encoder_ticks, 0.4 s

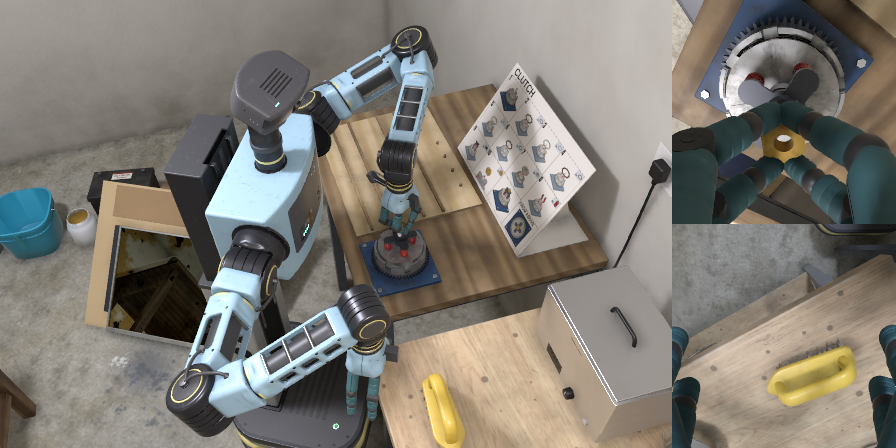R joints -6 93 33 123 -72 110 127, 340 -360 252, 0 0 -100, 0 100 0, 112, tips 19 -66 131, 19 66 131, -19 66 131, -19 -66 131. L joints 116 40 -103 134 -74 79 154, 305 87 155, 1 0 -100, 46 89 0, 0, tips 19 4 131, 19 -8 131, -19 -7 131, -19 7 131. Torso joints 701. Base. Camera 511 -887 1335, -23 61 -76, 96 26 -8
1982,3110,2420,3444,1233,3303,3497,112,19,-66,131,19,66,131,-19,66,131,-19,-66,131,3365,2498,878,3577,1211,2951,3795,0,19,4,131,19,-8,131,-19,-7,131,-19,7,131,701,0,0,2048

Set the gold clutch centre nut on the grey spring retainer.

1983,3110,2421,3445,1232,3303,3497,112,19,-66,131,19,66,131,-19,66,131,-19,-66,131,3362,2498,875,3579,1210,2949,3795,0,19,-1,129,19,0,127,-19,-1,128,-19,0,127,701,0,0,2048
